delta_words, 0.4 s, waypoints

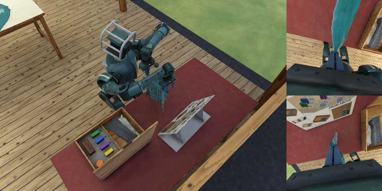R 121 1150 844, 0 100 1, -77 1 -63, 2. L -9 1155 998, 1 100 1, -76 1 -64, 2. Base. Camera 1485, -3 82 57, 100 3 0

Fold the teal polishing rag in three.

R right 3 near 3 tipaway 0 close 2 L left 3 away 3 tipaway 0 close 2
